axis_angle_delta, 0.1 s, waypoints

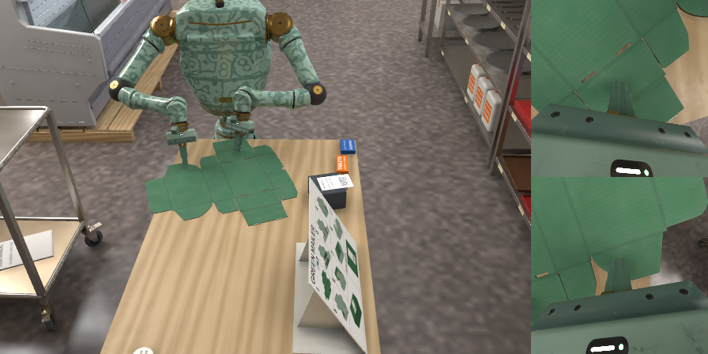R 472 -136 31, 41 11 -91, 25 -97 0, 0. L 379 63 29, 32 -17 -93, -50 -87 -2, 0. Base. Camera 2179 317 1176, -81 -7 -58, -5 100 -4

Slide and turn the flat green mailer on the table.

right position: 3.4 8.8 -0.5; rotation: 0.09 -0.27 0.96 9.2
left position: 9.2 4.1 0.1; rotation: -0.19 -0.44 0.88 9.7
base: -0.1 -0.1 0.0
